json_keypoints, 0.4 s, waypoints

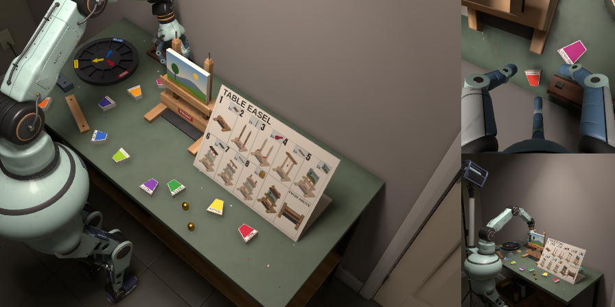R 590 18 105, -9 -37 -93, 22 90 -38, 77, tips 0 -47 147, 40 23 146, -40 23 147. Base. Camera -228 -971 1304, 43 39 -81, 67 -74 0
{"arm": {"points": [600.0, 62.3, 216.1, 579.2, -25.4, 123.2, 600.2, 62.0, 86.7], "thumb": [0.0, -46.8, 146.8], "index": [39.9, 23.1, 146.5], "middle": [-40.4, 23.3, 146.7]}, "base": [0.0, 0.0, 0.000]}

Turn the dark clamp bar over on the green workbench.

{"arm": {"points": [623.2, 91.0, 167.1, 623.7, -1.7, 76.8, 624.3, 87.2, 37.7], "thumb": [0.0, -47.0, 146.8], "index": [40.3, 23.2, 146.5], "middle": [-40.3, 22.9, 146.6]}, "base": [0.0, -0.1, 0.000]}
